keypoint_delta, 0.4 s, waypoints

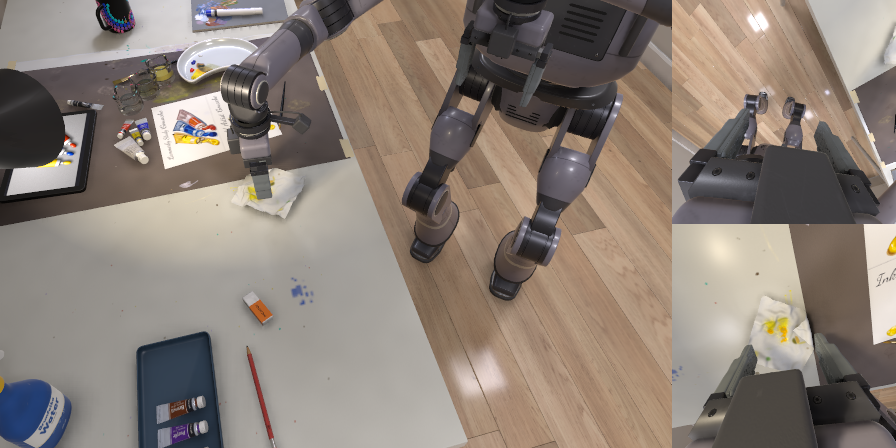R -148 720 656, 1 100 1, -17 -1 99, 84. L 243 499 640, 0 100 0, -86 0 51, 94. Camera 1522, 0 80 60, 100 1 0

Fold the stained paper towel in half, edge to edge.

R493498499513500504485500497
